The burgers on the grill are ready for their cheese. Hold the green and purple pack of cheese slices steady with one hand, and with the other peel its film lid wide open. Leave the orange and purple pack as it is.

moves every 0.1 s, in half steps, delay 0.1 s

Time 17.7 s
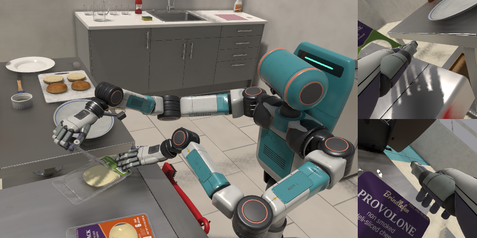C529 R428644454477593470444462427000t564596580i522560601m505561606r488557601l471553588e499646539 L482678480484596521599516500027t555396574i527359592m504350597r483360595l460380581e560654402

R559452566e508492577 Lr501501500
R563462573 Lr500501500
R565474576
R567490575 Lr500503502
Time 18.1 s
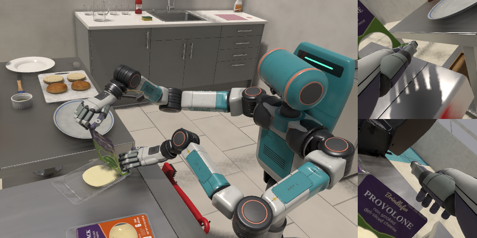C529 R441634468476592470444462427000t564596580i522560601m505561606r488557601l471553588e501645555 L482679480485596522599516500027t555396574i527359592m504350597r483358592l460380581e560654403

R565502573 Lr500504504
R559512568 Lr499503504
R549518558 L500498500r499502502e499490498
R539520546 L500492500r499503503
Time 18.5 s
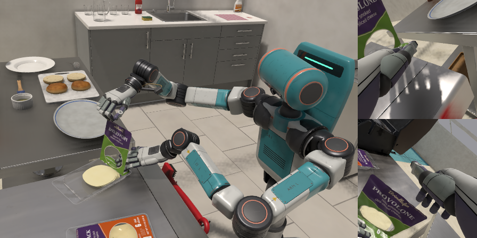C529 R454635483476592470444462427000t564596580i522560601m505561606r488557601l471553588e508647573 L482679480485596522599515500027t555396574i527359592m504350596r483358592l460380581e560654403

R532518536 L499484498r500503504
R526518528 L501480502r500502503
R521518524 L506484508
R522522526 L515494516r500498499
